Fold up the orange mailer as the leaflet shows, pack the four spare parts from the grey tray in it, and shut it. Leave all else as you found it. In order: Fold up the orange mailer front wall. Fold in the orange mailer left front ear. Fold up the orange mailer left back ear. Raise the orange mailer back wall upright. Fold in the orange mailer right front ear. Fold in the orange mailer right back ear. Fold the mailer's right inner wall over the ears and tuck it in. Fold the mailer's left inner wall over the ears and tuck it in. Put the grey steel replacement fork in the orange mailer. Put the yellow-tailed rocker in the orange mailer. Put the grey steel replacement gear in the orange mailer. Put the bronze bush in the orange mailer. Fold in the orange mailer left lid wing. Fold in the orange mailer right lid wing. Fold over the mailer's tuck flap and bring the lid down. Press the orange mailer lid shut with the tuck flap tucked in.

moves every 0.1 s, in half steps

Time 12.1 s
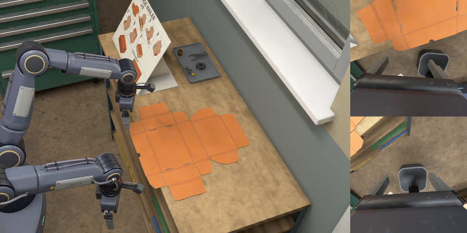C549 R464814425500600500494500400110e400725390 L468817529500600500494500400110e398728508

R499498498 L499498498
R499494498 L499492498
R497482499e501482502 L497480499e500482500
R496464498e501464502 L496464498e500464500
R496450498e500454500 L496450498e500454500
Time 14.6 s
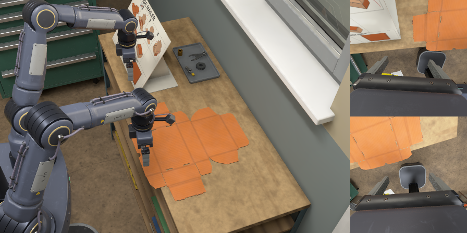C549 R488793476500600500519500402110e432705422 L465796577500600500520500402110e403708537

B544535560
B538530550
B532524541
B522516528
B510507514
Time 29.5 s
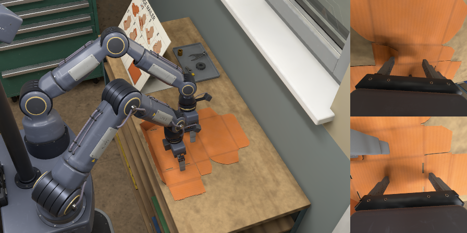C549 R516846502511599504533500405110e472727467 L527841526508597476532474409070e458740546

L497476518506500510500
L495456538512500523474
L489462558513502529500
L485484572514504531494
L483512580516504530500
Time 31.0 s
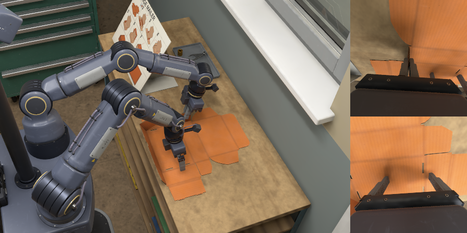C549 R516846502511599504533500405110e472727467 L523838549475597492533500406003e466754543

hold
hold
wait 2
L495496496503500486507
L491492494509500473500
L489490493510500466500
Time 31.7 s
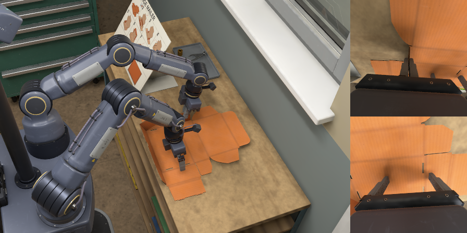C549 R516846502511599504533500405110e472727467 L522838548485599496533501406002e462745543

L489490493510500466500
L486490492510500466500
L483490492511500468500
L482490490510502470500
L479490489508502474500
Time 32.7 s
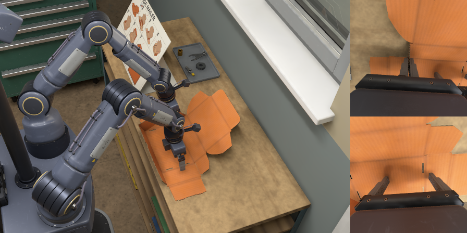C549 R515846502511599504535500406110e472727466 L512835545525596509534500406003e446720538

L459522478
L462526481
L468530482
L475530485
L477532486
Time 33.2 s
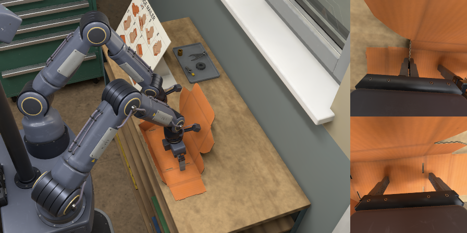C549 R515846502511599504535500406110e472727467 L505840543525596509534500406003e446719536

L487530489
L495528491
L499526494
L502526496
L505526497
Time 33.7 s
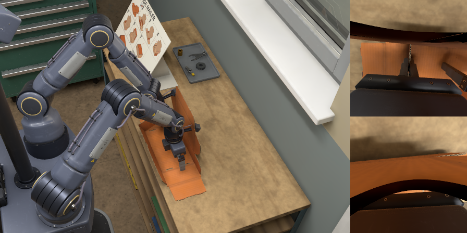C549 R515846502511599504535500406110e472727467 L503844542523597509534500406004e448721535

L505528497
L505524497
hold
hold
R499498491
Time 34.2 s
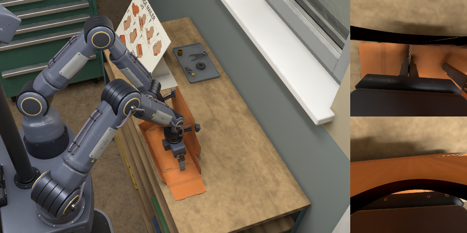C549 R515846502511599504535500406110e472727467 L503845542523597509534500406003e449722535

R498470485499502503460
R496432474499502503460
R488412461499500503460
R472424439499500503500
R458450420498500504460
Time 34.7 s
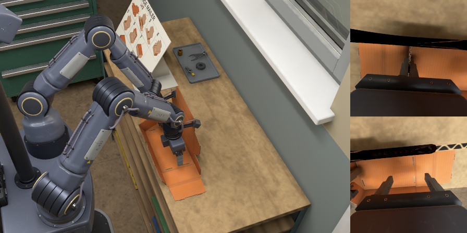C549 R513831494509600504534500406080e467716456 L503846542523597508534500406003e449722535

R444468412498500504460
R435484416499500505460
R426504425499500505460
R424526436498500504463
R451562462496500505500
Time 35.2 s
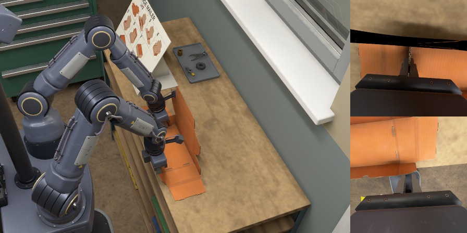C549 R495829473506600503534501406008e459705443 L503846542523597508534500406003e449722536

R492586486499500505500
R542574503504500510500
R578542513513500513500
R591518534519500512500
R581506556522500510500
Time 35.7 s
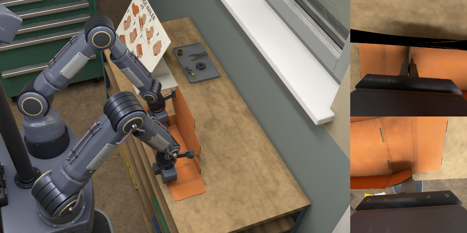C549 R506843475497600509534510406000e478718442 L503845541523597508534500406003e449722536

R543500582521500508500
R503498594523500507500
R469498587520500506500
R449498566519500505500
R441498538515500505500
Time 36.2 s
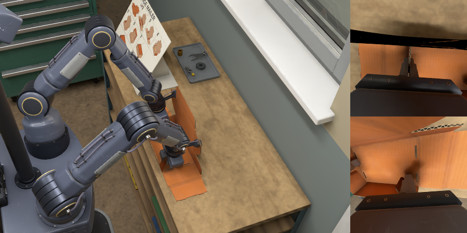C549 R506843495490596527533529410000e485724442 L503846541523597508534500406003e449722535

R450498510512500504500
R470498497
R485500495
hold
R502500499503500501500
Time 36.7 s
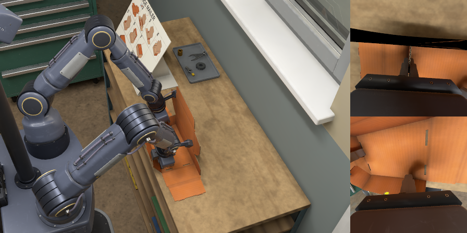C549 R499843497489594532532534412000e485723439 L503846541523597508533500406003e449722535

R534500494515500498500
R564498486527500495500
R569498472528498492500
R553496463523498491500
R542494461520498490500
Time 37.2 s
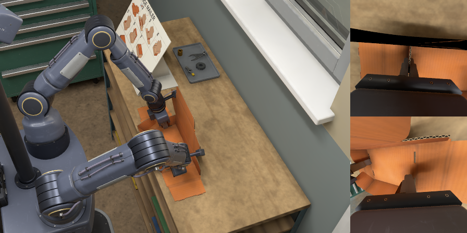C549 R512843492492587549535548420000e494730420 L503846541523597508533500406003e449722536

R541494456518498491500
R554498443520498487500
R570498431525496483500
R585496436527496483500
R594496454525494487500
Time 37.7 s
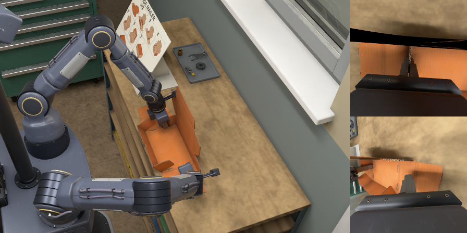C549 R529842477501575566544559432000e496743393 L503846541523597508533500406003e449722536

R591498499518496491500
R577500538509498495500
R531500551504500495500
R482502539500502496500
R441504515492506491500
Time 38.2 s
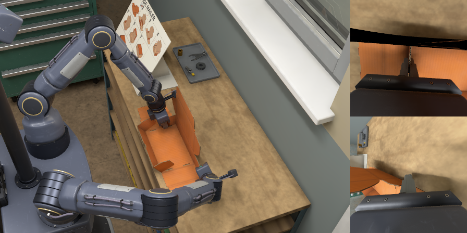C549 R542842482503569572549562438000e501752393 L503846541523597508533500406003e449722535

R423504500486508485500
R429502503483508484500
R448502518484508486500
R461502524486508488500
R464500529486508488500
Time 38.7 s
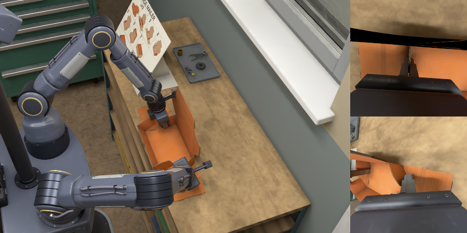C549 R526843485518577562551547428000e497739401 L503846541523597508533500406003e449722536

R469500545483512487500
R472502562477514486500
R483502569475514485500e451446680
R497502568475514485500e428460685
R510504555476514487500
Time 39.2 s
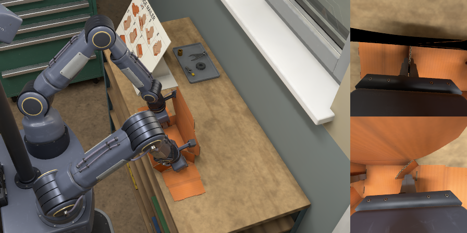C549 R521844500534584543546525415000e487726441 L503846541523597508533500406003e449722535

R517502539477514486500
R516498523481514488500
R509496511
hold
R503500498
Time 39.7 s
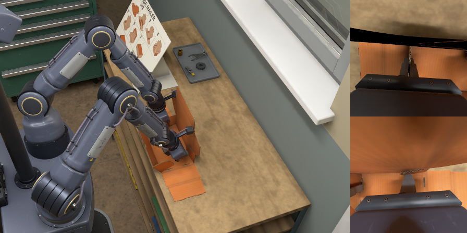C549 R524843505544585529540511409000e469724466 L503846541523597508534500406003e449722535

R495490496496500505500
R482464490488502514500
R469438484481504523500
R458422477479504527500
R447420460478504530500
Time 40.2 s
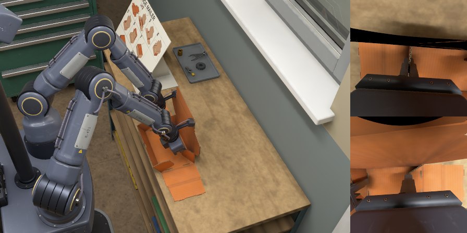C549 R518832502531593518537506407000e450720474 L503846541523597508534500406003e449722535

R437436443478504530500
R435462432479502534500
R444492431482502536500
R469516446487500532500e528508499
R497530476491500520500e536524513
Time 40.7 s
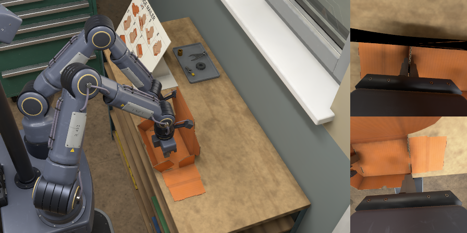C549 R505824487504600502534501406000e445715471 L503846541523597508534500406003e449722536

R522534501e539530518
R535530511499500503500e539532518
R536522513
R530516510
R518510506
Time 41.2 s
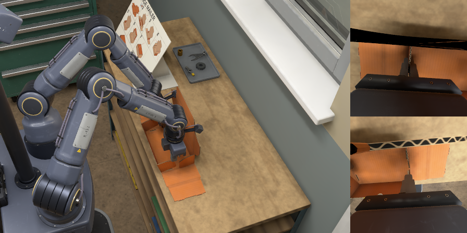C549 R512831489500600500534500406000e454723475 L503846541523597508533500406003e449722535

R508504502
hold
hold
R506506499
R512510497500502500500
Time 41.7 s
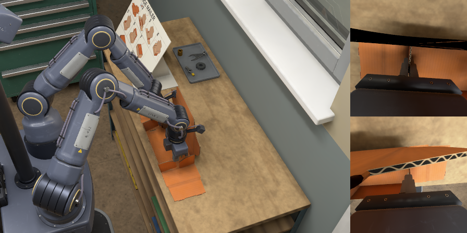C549 R514832489500600500534500406000e455724476 L503846541523597508533500406003e449722536

R512510497
R507508500
R503508501
R500510500
hold
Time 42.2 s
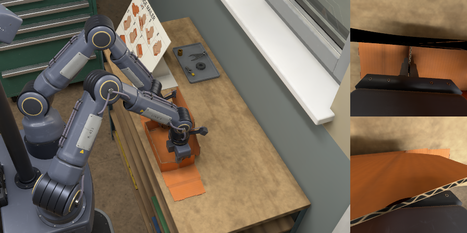C549 R516834489500600500533500406000e457726476 L503846541523597508533500406003e449722536

hold
hold
L498504497500502500490
L495494496500502500527
L494492494
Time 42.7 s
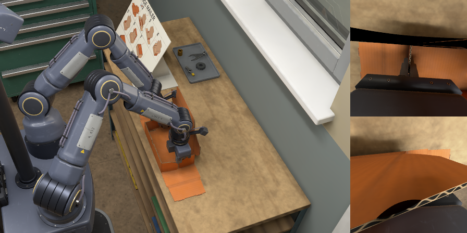C549 R516834490500600500533500406000e457726476 L503845541522597508533500406003e448722535

hold
hold
hold
hold
hold
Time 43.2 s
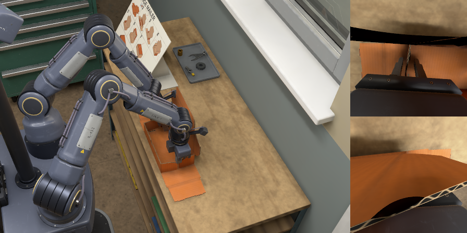C549 R516834490500600500533500406000e457726476 L503845541523597508533500405030e448721535

L491498496499498503500
R496502498 L482498494497498507500
L481500493496500509500
L484504493498500508500
L490504495499500505500
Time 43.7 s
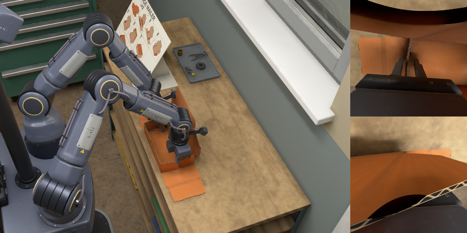C549 R516834490500600500533500406000e457726476 L499845539517598506533500406030e447721537

hold
hold
L497498499500500500470
hold
hold
L499500498
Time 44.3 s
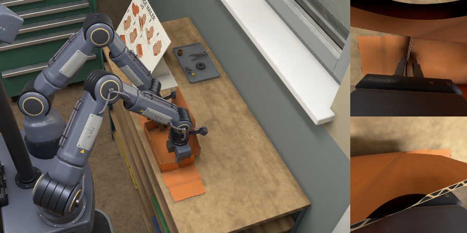C549 R516834490500600500533500406000e457726476 L499845539516599506533500406013e447721537

hold
hold
hold
hold
R496482498
R497464495
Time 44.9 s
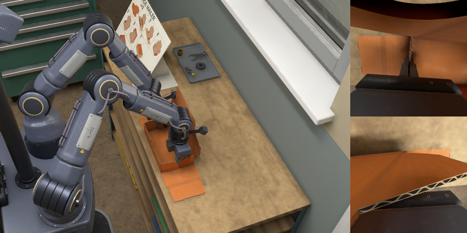C549 R516832489500600500533500406000e457725476 L499845539516599506533500406003e447721537

R505458478
R514468458503500501500 L499498498
R521486438515500505500 L499494498
R527500425527500509500e565476423 L501486497497498499500
R527508418531500512500 L500480496496498498500
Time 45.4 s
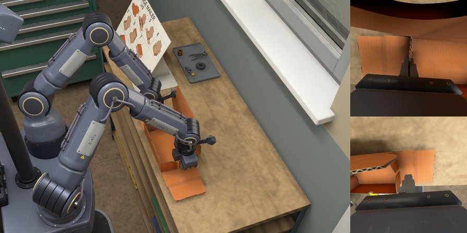C549 R521828475495599513533514407000e463718464 L499843539516599505534499406003e447721537

R529508417533500512500 L499478498496500498500
R528510420535500511500 L498482501496500498500
R528514420534500510500 L499484503495500499500
R526528423532500511500 L498490501
R521542435531500512500e574554429
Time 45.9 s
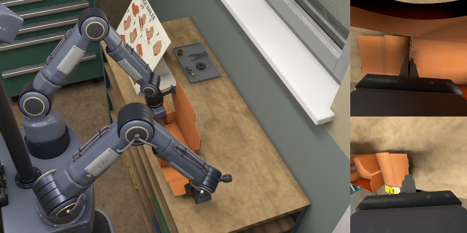C549 R529833455485590542530545416000e483721437 L499840539517598502534496406003e443719541

R509562469520500506500e559558466
R496570505
R484548535
R481518546 L497500502
R486500534 L497512502503500501500
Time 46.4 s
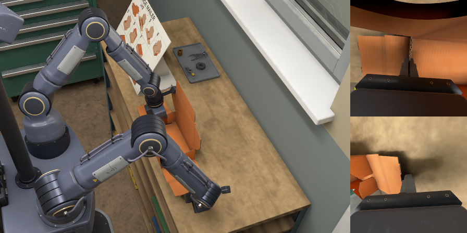C549 R527844459483586548529550419000e492730435 L499840540517598502534496406003e443719541

R492498517 L498524501505500501500
R497498502 L499522498505500501500
L499516498504500500500
L498512501
L498510501
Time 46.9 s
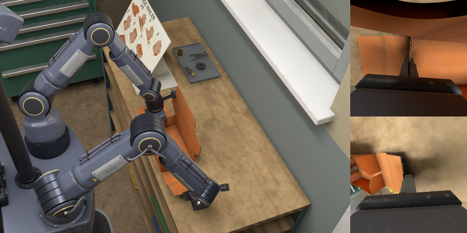C549 R527844460484587547529550418000e491729436 L499845540517598505534499406003e447721538

L498512501
L497516499
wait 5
R499498503 L497518502
hold
hold
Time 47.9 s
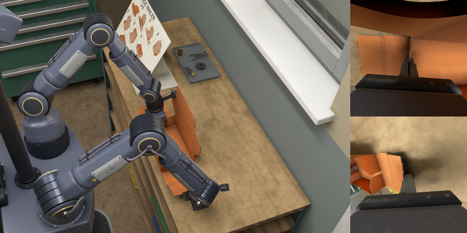C549 R527844460484587547529550419000e491730436 L499845540517598505534499406003e447721538

R498492504
R494482506
R491462515
R487446524500500500530
R489446528
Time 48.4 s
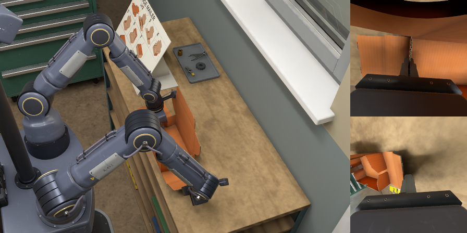C549 R526838463484587547529550419000e487725437 L499845540517598506534500406003e447721537

R490452525500500500540e471474513
R489464528500500500540
R486472534500500500540 L496516500501500502500
R483480548500500500540
R477486563500500500527
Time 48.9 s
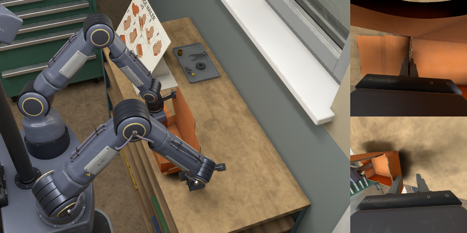C549 R523829471484587547529550419048e480719440 L499845540517598506534500406003e447721537

R476502564
R477514558
R478516556
R479510555e491506536
R480506559498502497500
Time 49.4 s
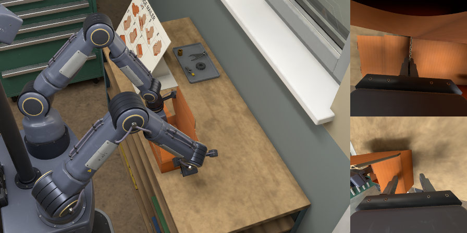C549 R517831486484587547529550418060e478720448 L499845540517598505534499406003e447721538

R482502558494504490500
R489506540487506482500 L497516499
R499510522480508475497
R505514509475508471500
R507516503474506469495
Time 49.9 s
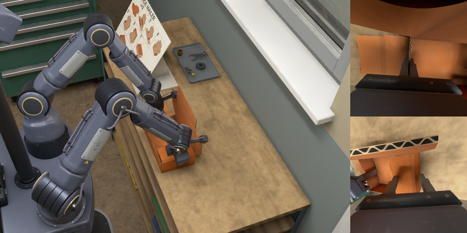C549 R515832495501593536532533411057e467717459 L499845540517598506534500406003e448721537

R510518501476506468500
R510518501476504468495
R512520497479504466500
R516522495483504461460
R517522494492502460460
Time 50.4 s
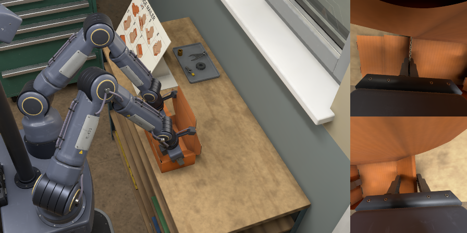C549 R518837495531593516534505406037e453721473 L499845540517598506534500406003e448721537

R517520494502500461463
R516520492510500463500
R517516494511500465500
R513504494509500476500
R511500495
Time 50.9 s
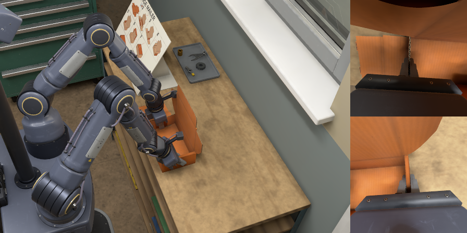C549 R521840493557580522535500406009e468720462 L499845540517598506535500406003e448721537

R509498495
R509496495
R509494495
R509492495
hold
hold
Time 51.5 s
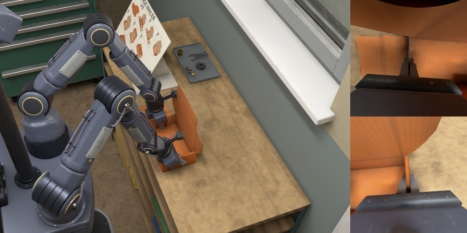C549 R522840493557579521535500406009e468720462 L500845540517598506534500406003e448721537

hold
R507508496
R507524496503504493500
R507536496502504492500 L495506496
R507548496502504492509 L495496496
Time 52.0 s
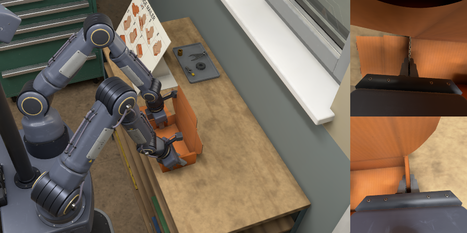C549 R522840493559578522535500406009e470721461 L499845540517598506534500406003e448722537

R507550496 L495494496
R502500499500500500500 L502500499500500500500
R502498499
hold
hold
